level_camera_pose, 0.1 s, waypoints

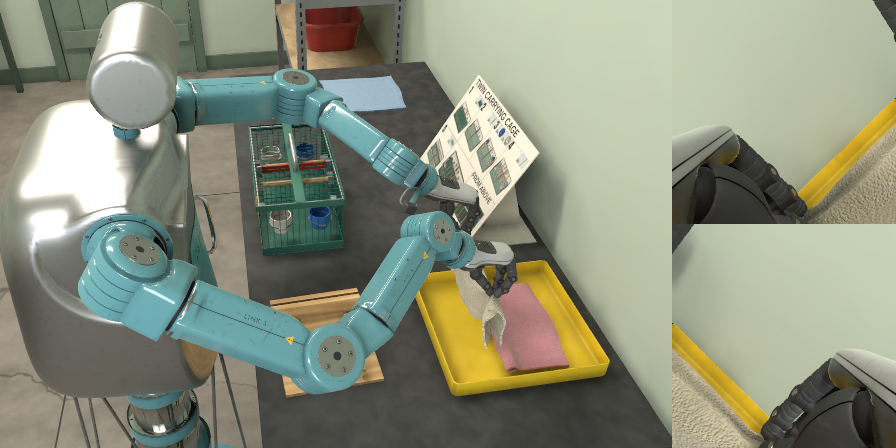R 288 843 920, 23 97 5, 95 -24 21, 0, tips 16 37 124, 22 51 126, 4 46 124. L 258 843 1096, 24 97 3, -97 24 -11, 0, tips 16 -35 125, 22 -51 126, 3 -49 126. Base. Camera 1855, 0 60 80, 100 1 0
R572711480523597505595476521000t500500500i500500500m500500500 L565711524524597503403524489000t500500500i500500500m500500500 B500500500

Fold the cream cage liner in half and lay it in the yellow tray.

Rt504535482i497477488m502491494 L565711524523597503403524489000t504463482i496526486m503512492
